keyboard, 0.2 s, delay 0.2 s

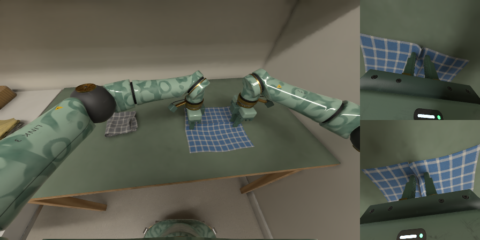R 254 438 353, -1 100 0, 9 0 -100, 21. L 52 438 340, 0 100 0, -9 0 100, 21. Base. Head 0 50. Camera 1252, 0 77 64, 100 0 0

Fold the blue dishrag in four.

R> w1 x9 L> x9
